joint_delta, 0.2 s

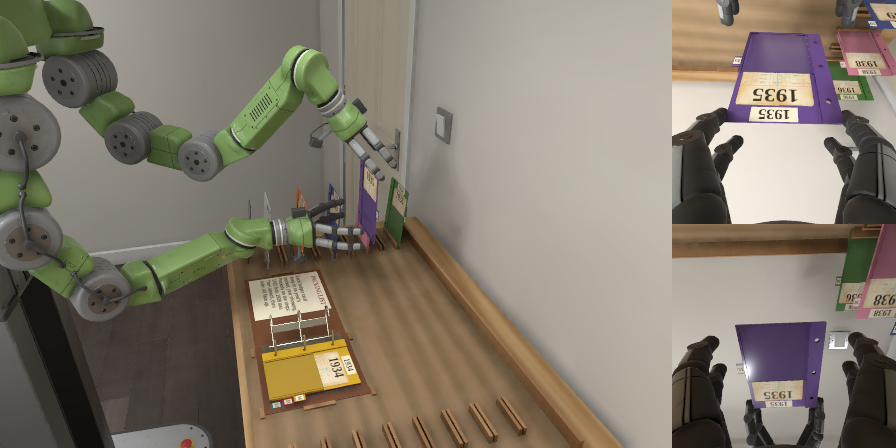R joints -30 -11 28 79 -71 -31 -5, 644 -3 196, 100 7 0, -7 100 0, 126, tips 18 -79 144, 18 79 144, -18 79 144, -18 -79 144. L joints -24 39 28 68 119 126 64, 706 -1 348, 60 4 -80, -6 100 0, 121, tips 19 69 147, 18 -69 146, -18 -58 148, -18 59 148. Torso joints 792. Base. Camera 427 -989 719, 16 87 -46, 98 -19 -1

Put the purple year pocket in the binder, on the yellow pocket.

R503510496492497501503500t500505503i500495502m500495502r500506502 L499502499495496501497486t500495501i500507502m500500500r500500500 B500500500
